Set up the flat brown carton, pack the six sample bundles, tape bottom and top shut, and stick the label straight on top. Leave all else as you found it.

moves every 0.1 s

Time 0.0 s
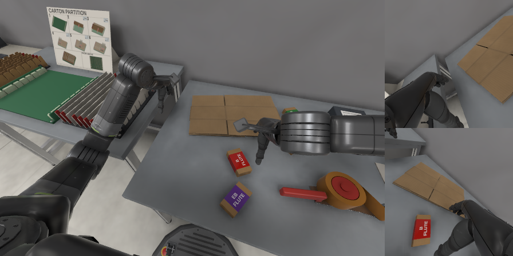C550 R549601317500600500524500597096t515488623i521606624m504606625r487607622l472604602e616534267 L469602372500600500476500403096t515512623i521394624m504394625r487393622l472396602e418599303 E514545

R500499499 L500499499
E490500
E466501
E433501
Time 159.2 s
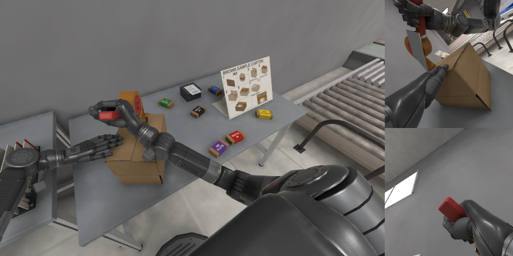C546 R429569331401490495507413549000t531560609i520544615m505532576r491527575l476528574e543624302 L412632332535590525427544448031t555395573i527354594m504344599r482353595l460377585e392600235 E468546

Re506494511 L501505500498500503500i500502503m500503504r500503504
Re506492513 Li501503503r501504504
Re506490516 Lt501501502m500504505r501504505
Re507488518 L501506499
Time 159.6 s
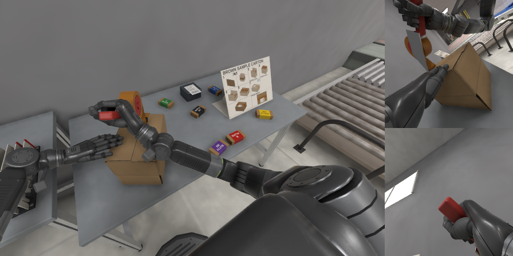C546 R429569331401490495507413549000t531560609i520544615m505532576r491527575l476528574e547620309 L412632332535590526426543448031t555396574i527355595m504344599r483353595l460377585e392600236 E468546

R499502502497499500500e507485521 L501506499i500505505r500504505
Re507481523 Lt499501502m500505506
Re506478525 Lt498501502i500505505m500506506
R499505494498500500500e504483518 Lt501501502i500505505m500506506r500504504
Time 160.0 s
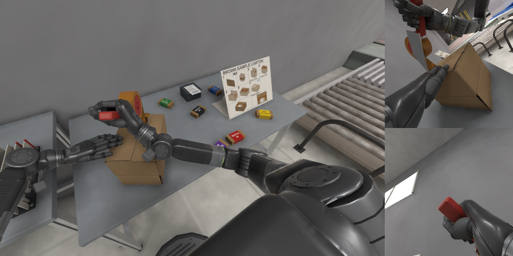C546 R429569331401490495506413549000t531560609i520544615m505532576r491527575l476528574e550611319 L412632332535590526427544448030t555396575i527356595m504345601r482354597l460377585e392600235 E468546

R500509477501500500500e502498502 Li500504505m500506506r500504504
R501512463503499500500e500510489 Li500503504m500506507r500503503
R501513456503499500500e499515484 Lr500504504
R501513457503500500500 Li499505506
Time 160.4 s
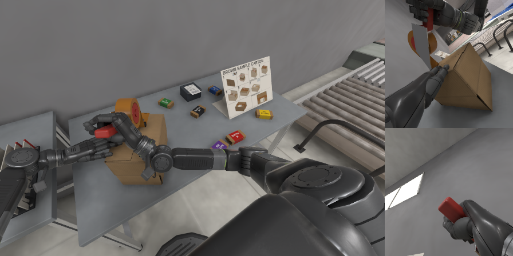C546 R430573318401490494507409542000t531560609i520544615m505532577r491527575l476528574e551612318 L413632332535590526427544448030t556396575i527356596m504346601r482355597l460377585e392600235 E468546

R500514457504500500500
R500515457504500500500
R501514457504499500500
R501516457504499500500 Lt501500500m500506507r500504504
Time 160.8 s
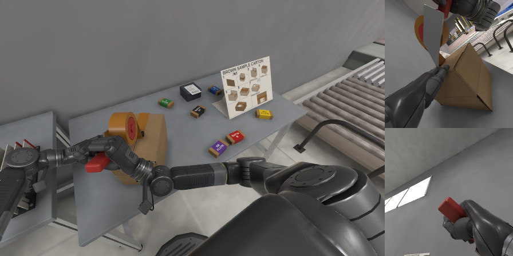C546 R430578300401491494507405532000t531560609i520544615m505532577r491527575l476528574e551618312 L413632332536590526427544448030t556397575i527356597m504346601r482355597l460377585e392600235 E468546

R501517456505499500500
R501518455506499500500e495510485 Lr500504505
R501518456506499500500 Lt501501500m500505506r500505505
R501518457506499500500 Lm500506507r500504505
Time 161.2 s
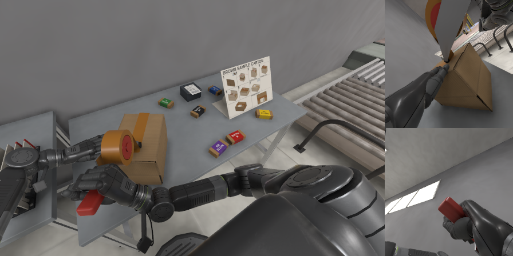C546 R431585281401491492507402519000t531560609i520544615m505532577r491527575l476528574e549621306 L413632332536590526427544448030t556396575i527356597m504346602r482355597l460377585e392600235 E468546

R501517460506499501500 Lt501500500m500507507
R501516463505499501500 Lt499500500m501509508
R501515467505500500500 Lt500499500r501504504
R501513469505500500500 Li500505505m501506506
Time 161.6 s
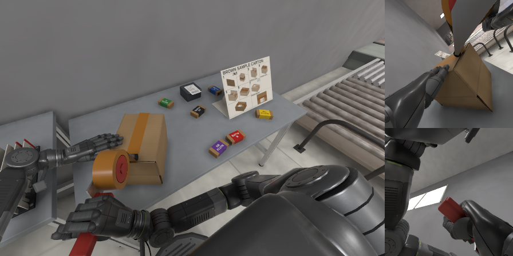C546 R432592265401491491508400506000t531560609i520544615m505532577r491527575l476528574e547625301 L413632332536590526427544448030t555396574i526357597m504347602r482355598l460377585e392600235 E468546

R501513471505499500500
R501511480504499500500
R500508495503500500500
R500509509503500500500
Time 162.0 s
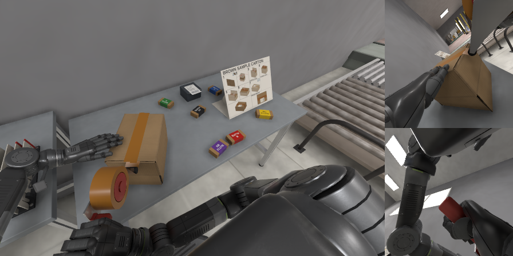C546 R432597256401492490508400501000t531560609i520544615m505532576r492526575l476527574e546626297 L413632332535590526427544448030t556396574i527356597m504346601r482355597l460377585e392600235 E468546

R500510513e498493514
R500512512
R499512510 Li500505506
R500514507
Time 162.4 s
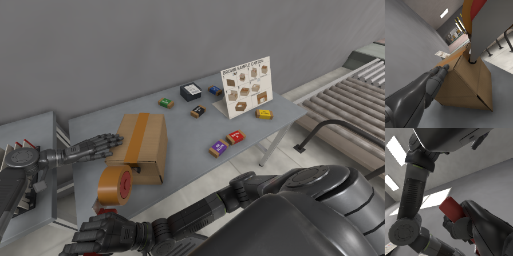C546 R432603260401491490509400500000t531560609i520544615m506532577r492526575l476527573e546625300 L413632332535590526427544448030t556396574i527356596m504346601r482355597l460377585e392600235 E468546

R500515506 Lr501503504
R500507507500499499500
R499487512494499499500 Li501505505m501507507
R499471517488499499500
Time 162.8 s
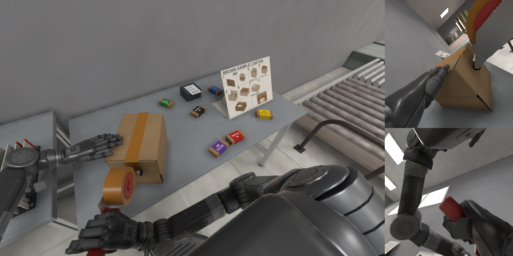C546 R432605263401491491509401507000t531560609i520544615m506532577r492526575l476527573e546625300 L413632332535590526427544448030t556396574i527356597m504346601r482355597l460377585e392600236 E468546

R500466520486499499500 Lr501503503
R500467522486500499500e504500499 Lm501507508
R500469523486500499500
R499470524486500499500 Lr501503504
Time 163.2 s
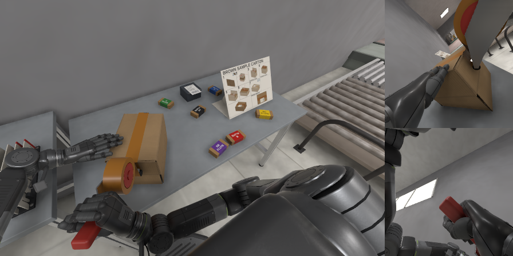C546 R431591271401490494508405531000t531560609i520544615m506532577r492526575l476527573e548626297 L413632332535590526427544448030t556396574i527356596m504346602r482355597l460377585e392600235 E468546

R499471526486499499500 Li500506506
R500473527485499499500
R500475529485500498500 Lr501504504
R500478530485500498500e497503491 Lr501505505
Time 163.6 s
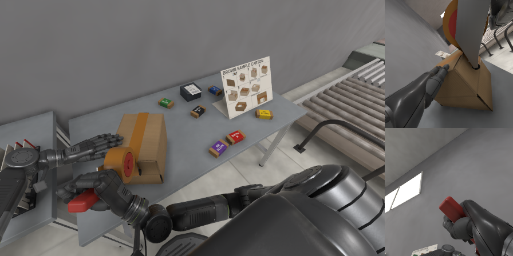C546 R431580283401490495506416554000t531560609i520544615m506532577r492526575l476527573e548628292 L413632332535590527427544448030t556396574i527357597m504346602r483355598l460377585e392600235 E468546

R500480531485501499500
R500487517492501499500e495501498 Lr500503503
R501498487505500499500e498499503
R502503464515500500500e500499503 L501503498
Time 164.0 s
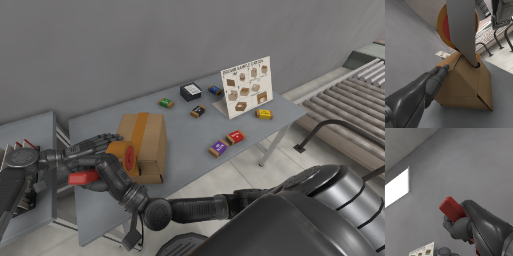C546 R431575287401490497506423564000t531560609i520544615m506532577r492526575l476527573e547629290 L413632332536590527427544448030t556396574i527357597m504347602r482355598l460377585e392600235 E468546

R502498459517500500500e497500499 L501492498
R501487465515500500500e493501496 L500482498i500505506
R501474474512499500500 L500476499m501505505r501500500
R502472484508499500500 L501477500i500497497m500499498r500498497e492489500
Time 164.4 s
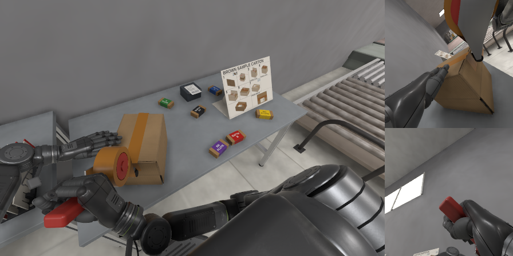C546 R431571273401490495507413548000t531560609i520544615m506532577r492526575l476527573e544630287 L413626331534591524426542447024t556396574i527362603m505353609r483358601l460377585e390597235 E468546

R502483493 L502487500i500495495m500495494r500497497
Li500495495m499494493
R502499500502500499500
hold
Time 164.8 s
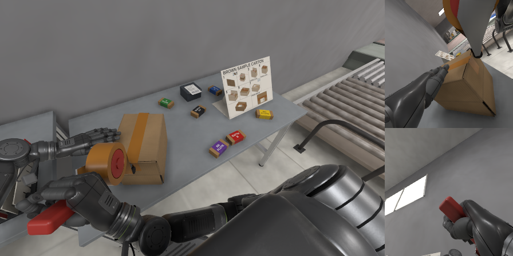C546 R432567271401490495507411546000t531560609i520544615m506532577r492526575l476527573e543630285 L413623331533591524425541447029t556396574i527356597m504348603r483355597l460377585e389596235 E468546

Lm500499499
R501499500
hold
hold
R502500500 L502499500
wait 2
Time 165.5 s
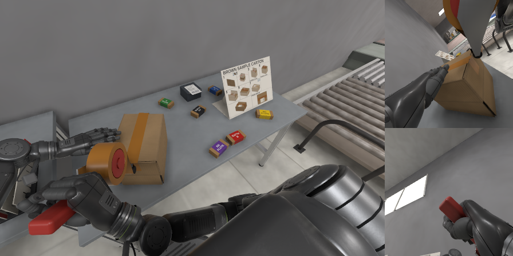C546 R432567271401490495507411545000t531560609i520544615m506532577r492526575l476527573e543630285 L413623331533591524425541447030t556396574i527356597m504347602r483355598l460377585e389596235 E468546

R501499500 L501499500
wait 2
Lt511507503i499501501m500501501
Lt528533516i497503503m500505504r501502501l501500500
Lt525567532i496510508m500513507r502505503l503499500
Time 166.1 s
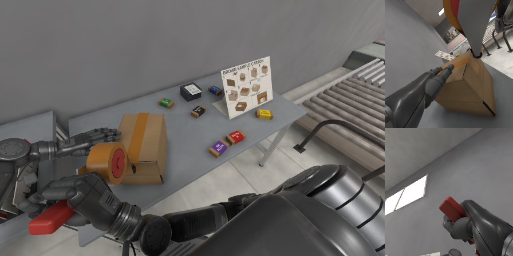C546 R432567271401490495507411545000t531560609i520544615m506532577r492526575l476527573e543630285 L413623332533591524425541447043t574412582i525359600m504350604r483356599l460377585e389596235 E468546

Lt494596539i495512508m500519505r504511506l507499500
Lt448604524m500517502r504511505l508499500
Lt435579502l506499499
Lt452543491r501503501
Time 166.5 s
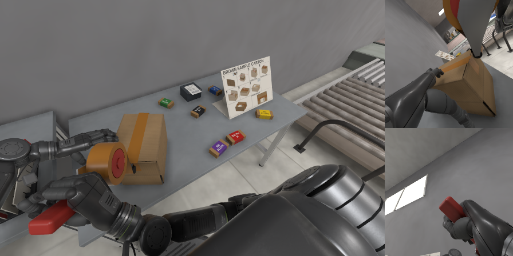C546 R432567271401490495507411545000t531560609i520544615m506532577r492526575l476527573e543630285 L413623332533591524425541447096t529525614i521370607m504370608r487368604l468376584e389596235 E468546

Lt477518489r500501500l501499499
Lt493507494
R502500499503499499500 L501497501t497503496
R511506490510493495500 L501482504499499502500
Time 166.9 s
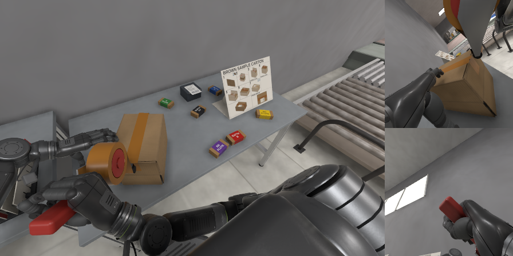C546 R432568270401491493505410544000t531560609i520544615m506532577r492526575l476527573e543630286 L413622332533591524426541447096t515536606i521370607m504370608r487369604l469375583e389595235 E468546

R519513480519485491500 L502465508497499504500
R517520480524481487500 L502459510496500505500
R508526485526481484500e516476548 L503464510496500505500
R501528493524482483500e504463563 L501468508496499506500
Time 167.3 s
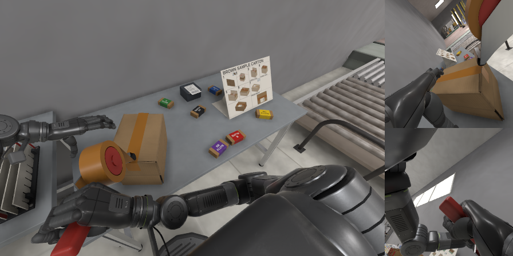C546 R437578262406516469480403511000t531560609i520544615m506532577r492526575l476527573e552624301 L413607336526595519423532444096t515536606i521370607m504370608r487369604l469375583e386587241 E468546

R499528499522484483500e496445577 L501470507496499505500
R498529509521486481500e491428581 L501470507497500505500
R498529518521488479500e487418573 L501471507497500505500
R499527524520490478500e485411561 L501469507497500505500
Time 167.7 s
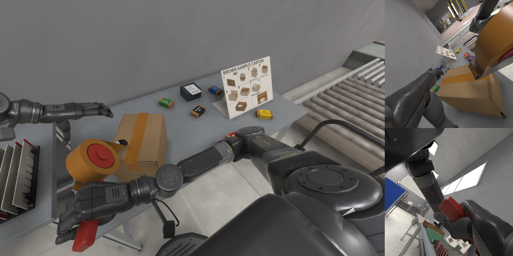C547 R437592265423549460455413479000t531560609i520544615m506532577r492526575l476527574e550599329 L413594338519597514422523443096t515536606i521370607m504370608r487369604l469375583e386578247 E468546

R499522530519492478500e483407547 L502470506496499505500
R498518534518493478500e483407535 L502469506496499505500
R497514541517494476500 L502469506496500505500
R497510548517496475500e480407512 L501467507497500506500
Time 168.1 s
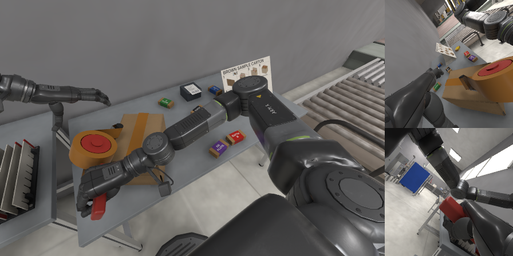C547 R436601278444576466436435459000t531560609i520544615m506532577r492526575l476527574e543563344 L413584341513599509421515441096t515536606i521370607m504370608r487369604l469375583e387567253 E468546

R496502555517498474500e483420502 L501467507497499506500
R497500563518499470500e479426495 L502468507496499506500
R495491571519503469500e479431491 L502468507496499505500
R495483559514504474500e478447488 L501470507497500505500
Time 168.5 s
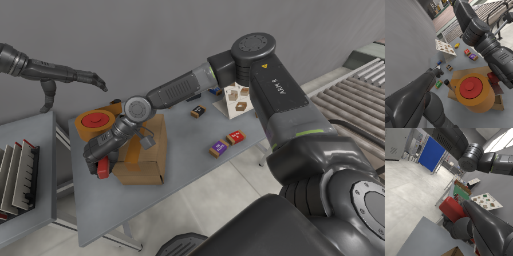C547 R436601305482597484417476449000t531560609i520544615m506532577r492526575l476527574e536537343 L413569345504600502421504439096t515536606i521370607m504370608r487369604l469375583e392555261 E468546

R484483543510503481500e469468488 L501467506498500504500
R468484531508502488500 L501462507498500503500
R470491516506500494500 L501471505
R485494505 L501486501
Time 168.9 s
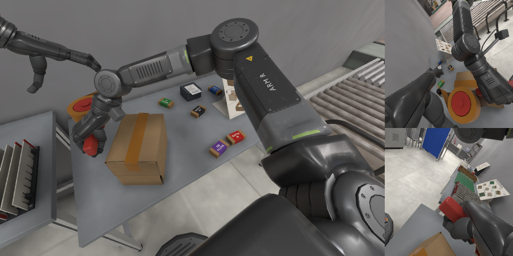C547 R427597318498600491414494450000t531560609i520544615m506532577r492526575l476527574e523530339 L413557347500600500420500440096t515536606i521370607m504370608r487369604l469375583e399542266 E468546

R496497499
hold
R501497498502500502500
hold
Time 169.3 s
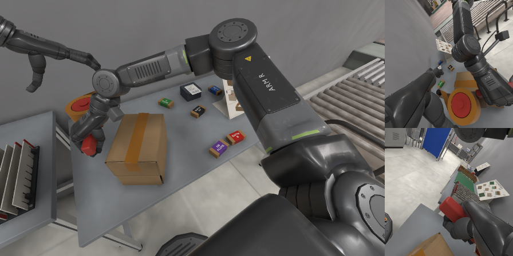C547 R427597318498600492414494450000t531560609i520544615m506532577r492526575l476527574e522530339 L413556347500600500420500440096t515536606i521370607m504370608r487369604l469375583e399541267 E468546

R500498499
L500500499
hold
R501497499502500502500
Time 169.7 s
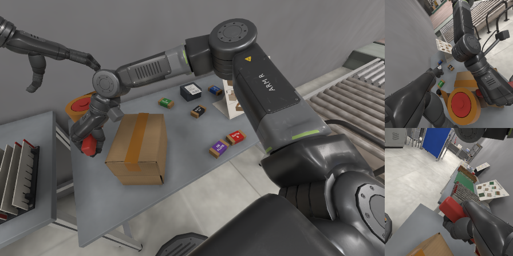C547 R427597317497600492414493450000t531560609i520544615m506532577r492526575l476527574e522530339 L413557347500600500420500440096t515536606i521370607m504370608r487369604l469375583e399541266 E468546

hold
hold
L499515498501499499500t500497504i500505504m500504504r500504504l501503504
L498531497501498497500t500496505i500506505m500505504r500505504l502504505
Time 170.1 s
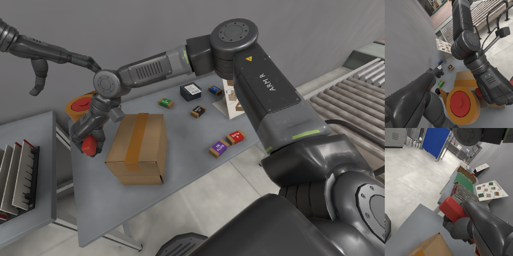C547 R427597317496600492414493449000t531560609i520544615m506532577r492526575l476527574e522530339 L412559347501600501420501439096t515536607i521371607m504370609r487370605l469375584e398543266 E468546

L497537497m500505504r500505504l502504505
L499532498t500496503i500504504m500504504r500505504l501503504e492519494
L501530499t500497502
L503527499i500502501m500501500r500502502
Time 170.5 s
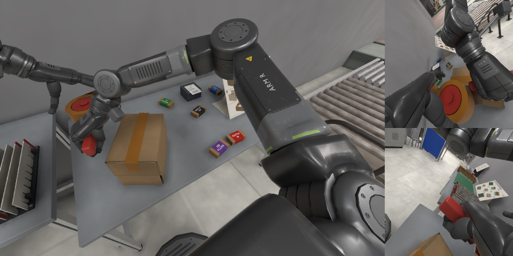C547 R427597317496600492414493450000t531560609i520544615m506532577r492526575l476527574e523530339 L412575347503600501421503438096t515530612i521377613m504376615r487377611l471381590e394553263 E468546

L503516499t500490505i500507503m500504501
L502505499t500499500i500501500m500501500
Lt500495503i500504502m500503502
Lt501490505i500506503m500504502
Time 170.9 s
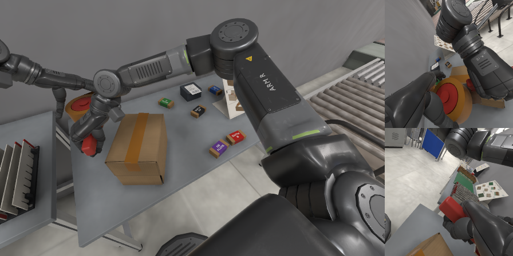C547 R427597317496600492414493450000t531560609i520544615m506532577r492526575l476527574e523530339 L412578347503600501421503438096t515525615i521381615m504379615r487377611l471381590e394556262 E468546

Lt501485507i500509504m500505502
Lt500506497i500495498m500497499
hold
L501498498
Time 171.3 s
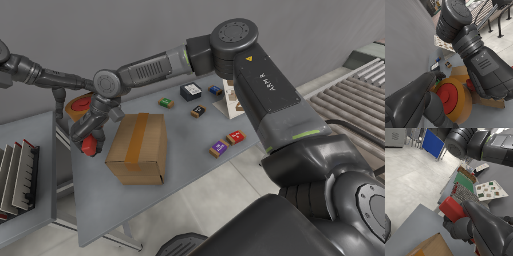C547 R427597317496600492414493450000t531560609i520544615m506532577r492526575l476527574e523530339 L412578347503600501421503438096t515526615i521379614m504378615r487377611l471381590e394556262 E468546

hold
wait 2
Lt500495503i500507504m500506504r500506504l501504504
Lt500489507i500512508m500511508r500512508l501509508
Lt500488507i500512508m500512508r500512508l501511509
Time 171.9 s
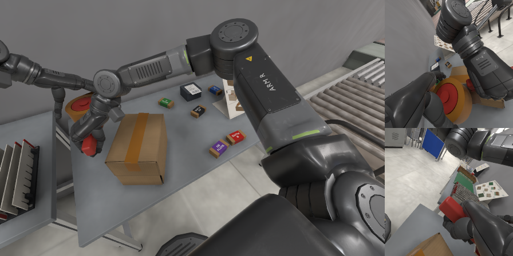C547 R427597317496600492414493450000t531560609i520544615m506532577r492526575l476527574e523530339 L412578347503600501421503438096t515525616i521383617m504382618r487382615l472384594e393556262 E468546

Li500511507m500512507r500512507l500511508
Li500509504m500513504r500512504l500510507
Lt500497502i501500500m500512502r500512502l500509506
Lt500495502m500511500r500511500l500507504
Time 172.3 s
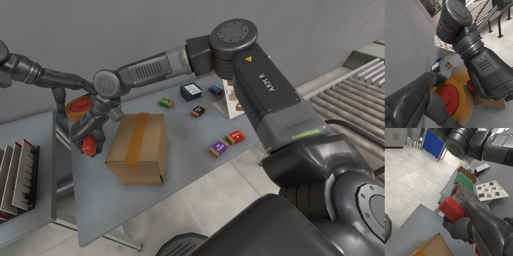C547 R427597317497600492414493449000t531560609i520544615m506532577r492526576l477528574e522530339 L412578347503600501421503438096t515516621i520392623m504395625r488396622l472396602e394556262 E468546

R501497500501501501500 Lt500493502i500504501m500501500r500501500l500502501
Lt501477504i499514504m500505501r500501500
Lt501462504i499521506m500509502r500500501
Lt501461502i499521505m500515501r501508502
